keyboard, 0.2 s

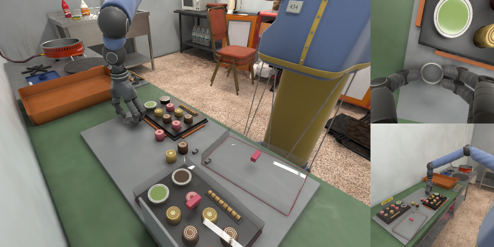R -241 463 659, -1 100 0, 80 0 -60, 43, tips 0 -35 161, 15 31 160, -15 30 160. Camera 490, -1 60 80, 100 2 0

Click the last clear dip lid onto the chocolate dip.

> d13 r27 w12 q2 x15 thumb 0 1 -2 middle 0 -1 -1
